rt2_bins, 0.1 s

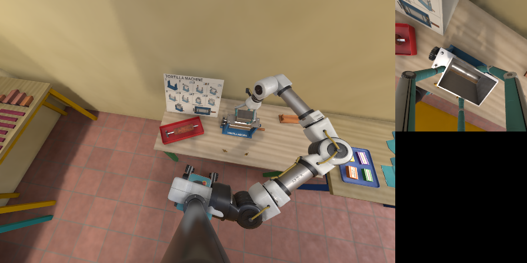R 568 -168 230, 1 2 -100, 11 -99 -2, 87, tips 0 -50 200, 42 26 199, -44 26 200. Base. Camera 84 8 1019, 34 11 -93, 28 -96 -1

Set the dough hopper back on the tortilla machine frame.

0 128 128 128 128 128 128 126 128 127 128 131 129 128 126 129 128 128 128 128
